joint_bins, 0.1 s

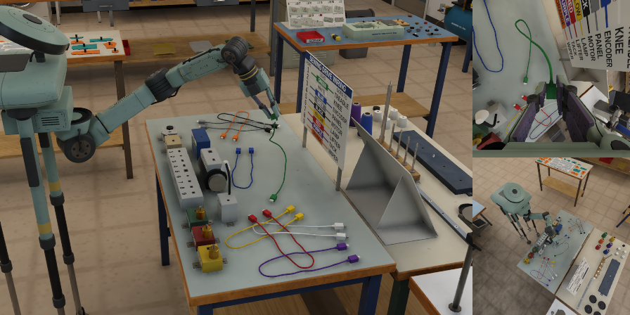R joints -21 115 69 63 -84 -95 65, 885 -147 315, 51 -6 -86, 81 -31 50, 18. Torso joints 580. Base. Camera 448 -1752 1060, 17 86 -49, 98 -19 1

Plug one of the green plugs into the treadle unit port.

128 128 128 128 128 128 128 18 128 128 128 128
